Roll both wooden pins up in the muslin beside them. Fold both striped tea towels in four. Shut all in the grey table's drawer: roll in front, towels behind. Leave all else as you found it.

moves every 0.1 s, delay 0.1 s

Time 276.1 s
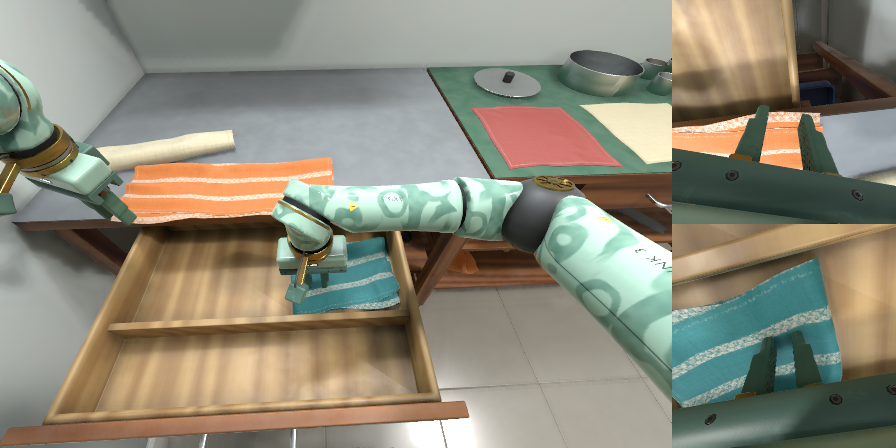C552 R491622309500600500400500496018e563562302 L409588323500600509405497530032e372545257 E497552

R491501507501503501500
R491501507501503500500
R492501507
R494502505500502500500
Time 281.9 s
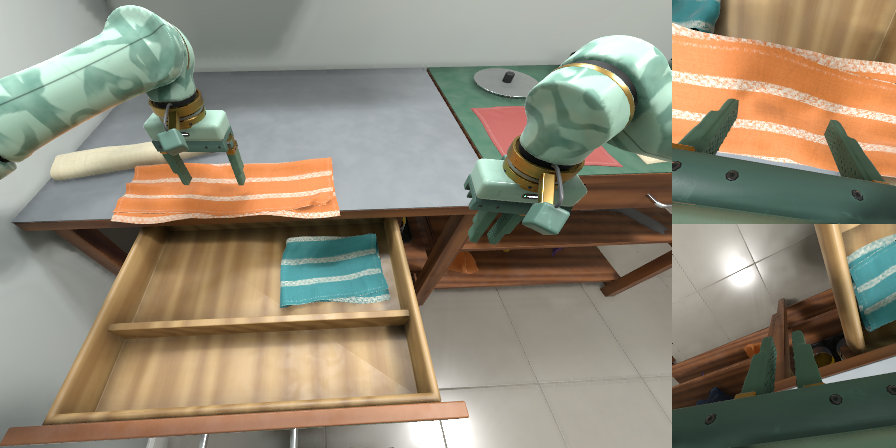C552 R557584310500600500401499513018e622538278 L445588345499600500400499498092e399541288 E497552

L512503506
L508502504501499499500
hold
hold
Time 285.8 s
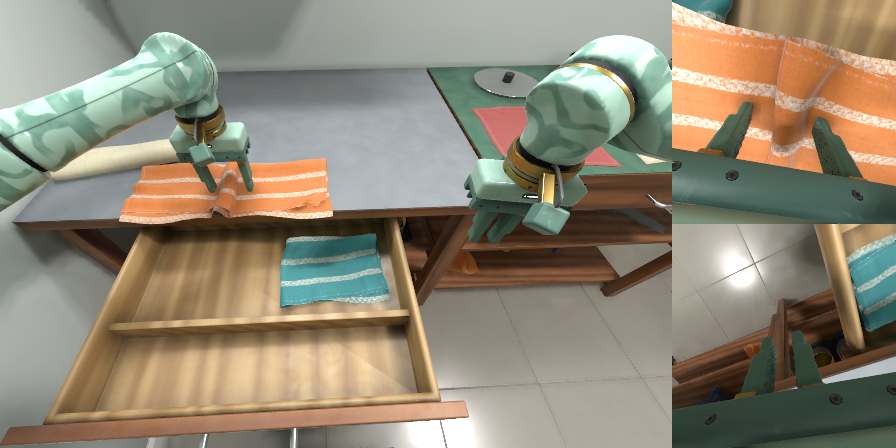C552 R557584310499600500401499513018e622538278 L449594347500600500400500495061e403545290 E497552

L500501499500500500497
hold
L500501500499500500497
hold
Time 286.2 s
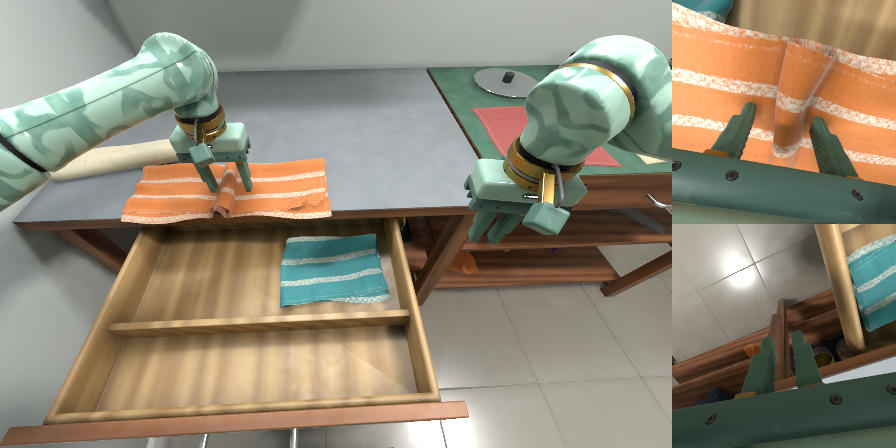C552 R557584310499600500401499513018e622538278 L449594347500600500400500495055e403545290 E497552

L500501499500500501497
hold
L499501499500500500497
hold
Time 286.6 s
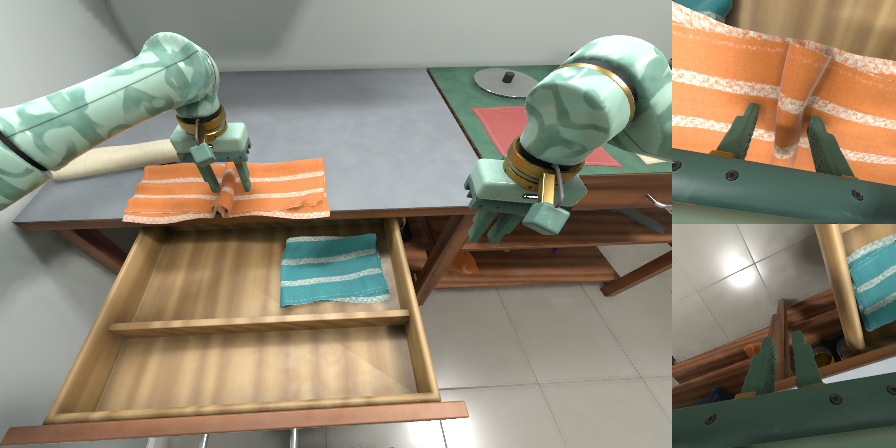C552 R557584310499600500401499513018e622538278 L449594347500600500400500495049e404545291 E497552

L499501500500500500497
hold
L500501499500500500497
hold
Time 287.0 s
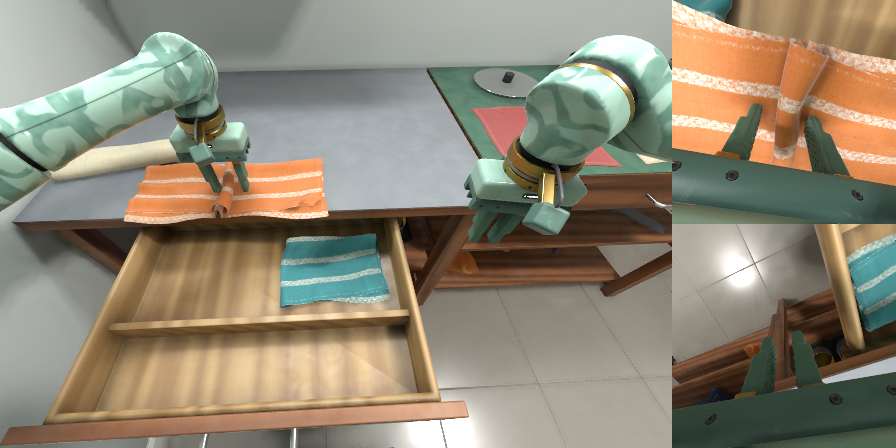C552 R557584310499600500401499513018e622538278 L449594347500600500400500495044e404545290 E497552

L500501499500500500497
hold
L500501500500500500497
hold
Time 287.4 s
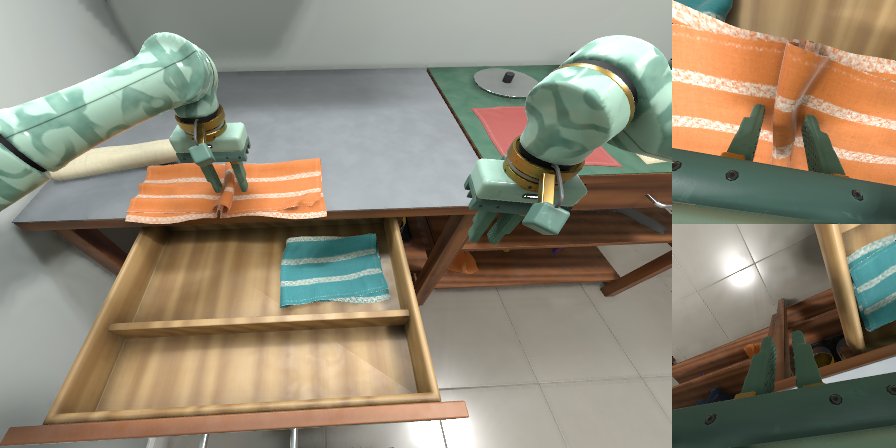C552 R557584310499600500401499513018e622538278 L449594347500600500400500495038e403545290 E497552

L500501500500500500497
hold
L500501499500500500497
hold
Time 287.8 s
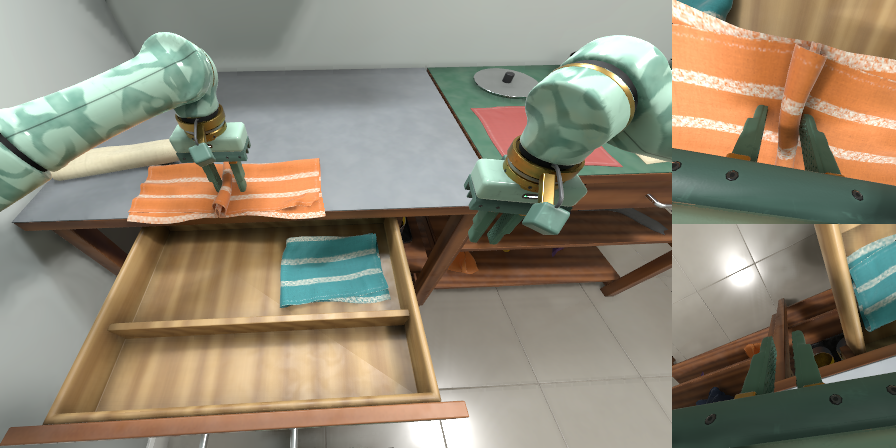C552 R557584310499600500401499513018e622538278 L449594347500600500400500495032e404545290 E497552

L499501499500500500497
hold
L500501500500500501497
hold
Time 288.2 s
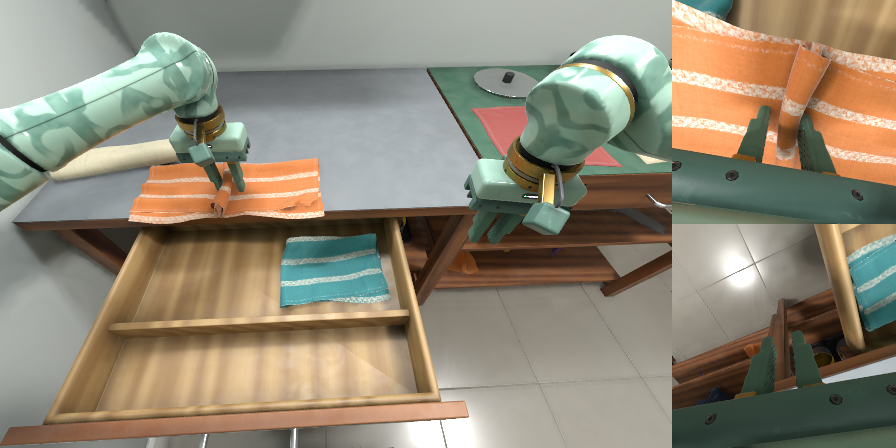C552 R557584310499600500401499513018e622538278 L449594347500600500400500495027e403545290 E497552

L500501499500500500497
hold
L499501499500500500497
hold
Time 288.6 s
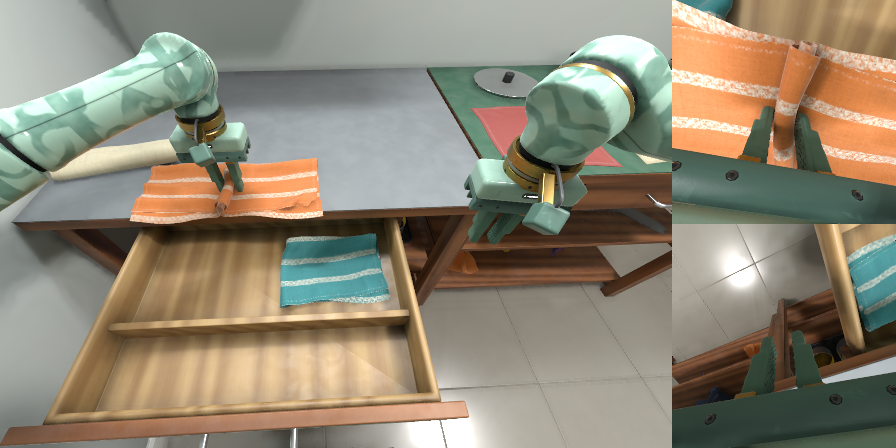C552 R557584310499600500401499513018e622538278 L449594347500600500400500495021e403545290 E497552

L500501500500500500497
hold
L500501499499500500497
hold
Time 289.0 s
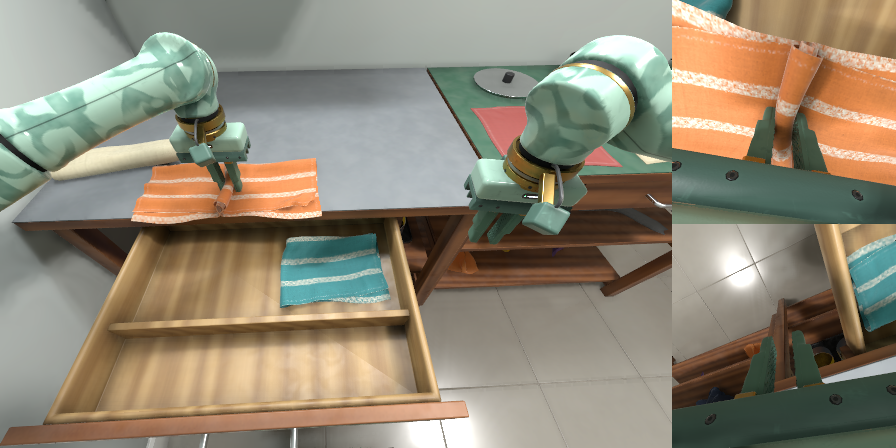C552 R557584310499600500401499513018e622538278 L449594347500600500400500495016e403545290 E497552

L500501500500500500497
hold
L500501499500500500497
hold
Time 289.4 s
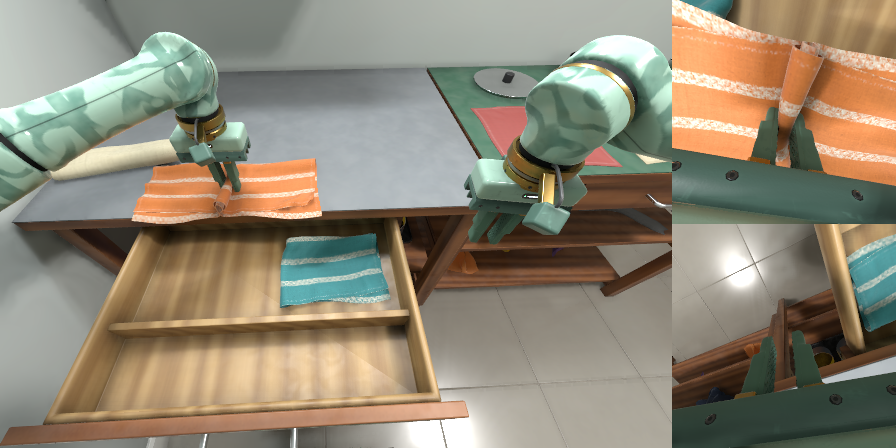C552 R557584310499600500401499513018e622538278 L449594347500600500400500495012e404545290 E497552

L500501499500500500497
hold
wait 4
L500501500500500500495
L500501500500500500495
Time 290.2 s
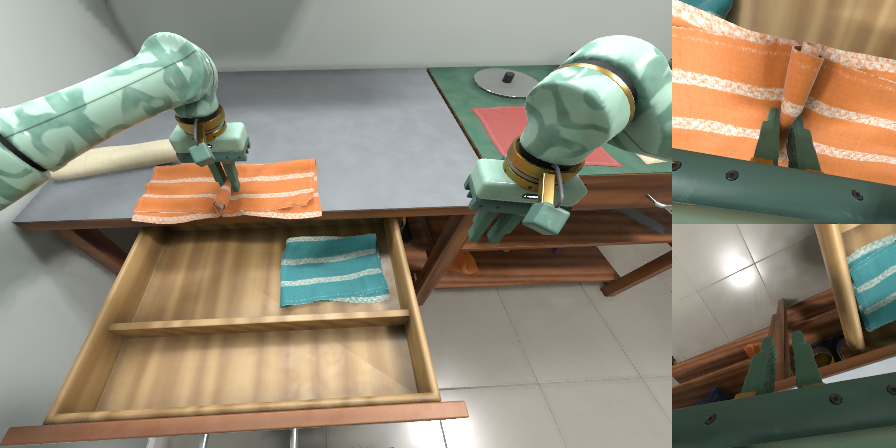C552 R557584310499600500401499513018e622538278 L449594347500600500400500495010e403545290 E497552

L500500499500500500495
hold
hold
L500499500
L500498500500500500490
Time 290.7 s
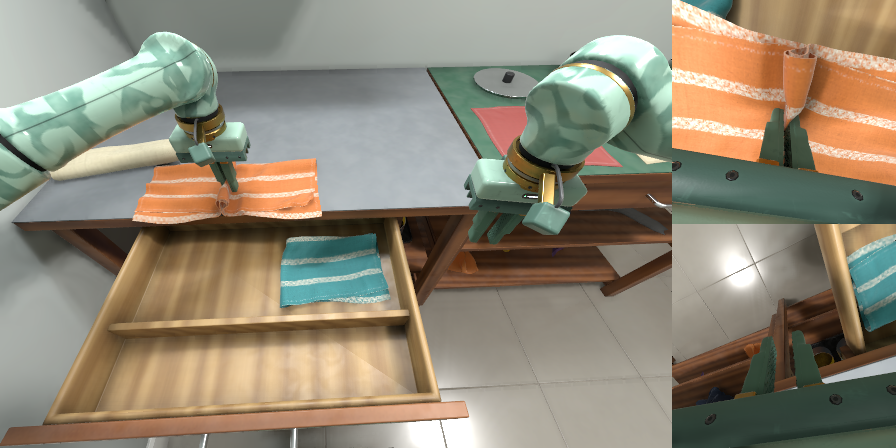C552 R557584310499600500401499513018e622538278 L449594346500600500400500495004e403545290 E497552

L500497499
L500497499
L500496499
L500493500
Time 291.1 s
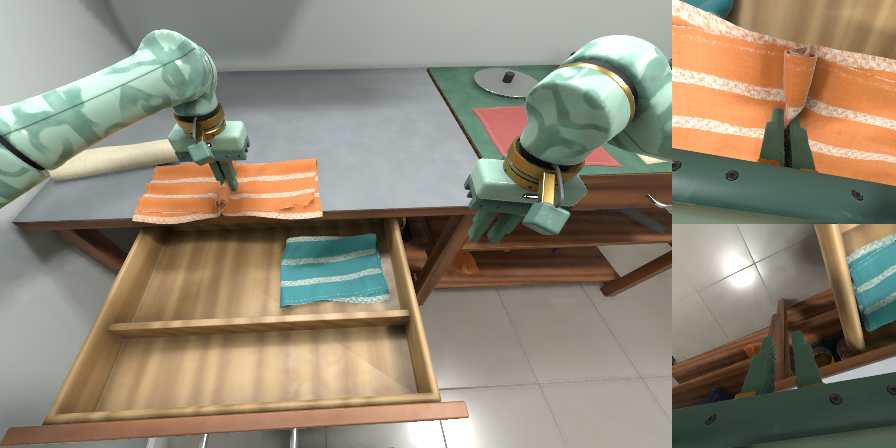C552 R557584310499600500401499513018e622538278 L449594346500600500400500495004e403544290 E497552

L500490500
L500488499
L500486499
L500485499
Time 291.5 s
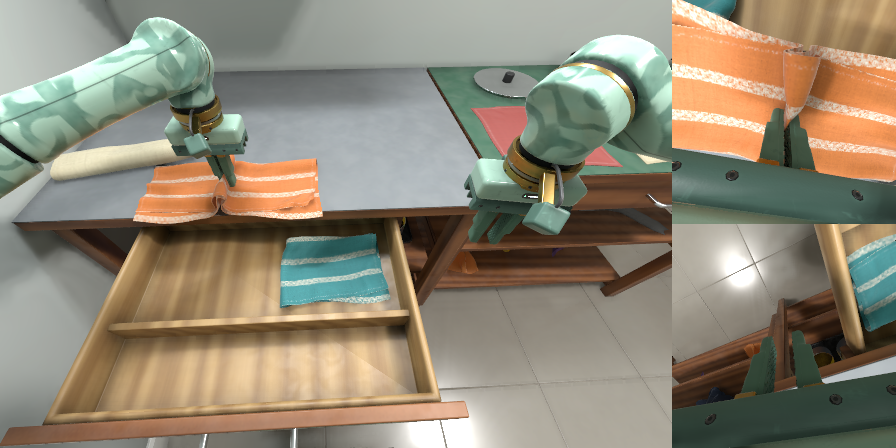C552 R557584310499600500401499513018e622538278 L449590346500600500400500495004e403542290 E497552

L500485500
L500489499
L500492500
hold
